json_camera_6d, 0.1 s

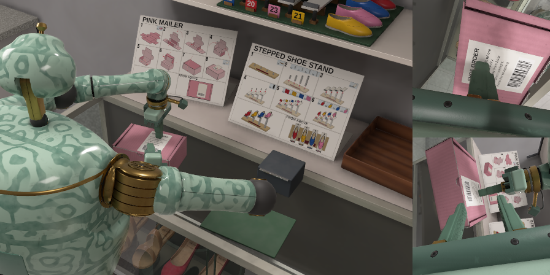R -172 54 1534, -17 -42 89, 10 -91 -41, 50. L -159 -11 1693, -2 79 62, -35 57 -74, 0. Base. Camera 1105, 2 -80 -60
{"right": {"position": [-0.172, 0.054, 1.534], "rotation": [-0.980, -0.021, -0.197, 0.101, -0.907, -0.410], "gripper": 0.050}, "left": {"position": [-0.159, -0.011, 1.693], "rotation": [0.935, 0.230, -0.270, -0.354, 0.573, -0.739], "gripper": 0.000}, "base": [0.000, 0.000, 0.000]}

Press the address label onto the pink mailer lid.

{"right": {"position": [-0.172, 0.054, 1.533], "rotation": [-0.980, -0.020, -0.196, 0.101, -0.905, -0.413], "gripper": 0.050}, "left": {"position": [-0.166, -0.009, 1.670], "rotation": [0.935, 0.231, -0.269, -0.354, 0.573, -0.739], "gripper": 0.034}, "base": [0.000, 0.000, 0.000]}
